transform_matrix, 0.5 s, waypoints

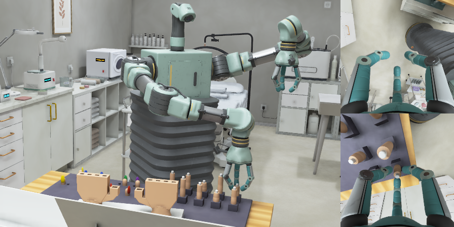R 557 -24 73, 0 0 -100, 3 100 0, 26, tips 0 -20 146, 18 11 147, -19 11 147. L 418 281 388, 0 0 -100, 0 -100 0, 39, tips 0 27 147, 24 -14 147, -24 -14 147. Base. Camera 1745 -935 653, -86 46 -22, 46 89 4
right matrix: -0.999 0.034 -0.002 0.557 0.034 0.999 -0.001 -0.024 0.002 -0.001 -1.000 0.073; gripper: 0.026; thumb: 0.000 -0.020 0.146; index: 0.018 0.011 0.147; middle: -0.019 0.011 0.147
left matrix: 1.000 0.000 -0.003 0.418 0.000 -1.000 -0.001 0.281 -0.003 0.001 -1.000 0.388; gripper: 0.039; thumb: 0.000 0.027 0.147; index: 0.024 -0.014 0.147; middle: -0.024 -0.014 0.147
base: 0.000 0.000 0.000

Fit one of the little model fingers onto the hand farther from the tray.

right matrix: -0.999 0.033 -0.005 0.557 0.033 0.999 0.002 -0.024 0.005 0.002 -1.000 0.061; gripper: 0.000; thumb: 0.000 -0.014 0.147; index: 0.011 0.006 0.147; middle: -0.012 0.006 0.147
left matrix: 1.000 0.000 -0.002 0.417 0.000 -1.000 -0.001 0.281 -0.002 0.001 -1.000 0.389; gripper: 0.040
base: 0.000 0.000 0.001
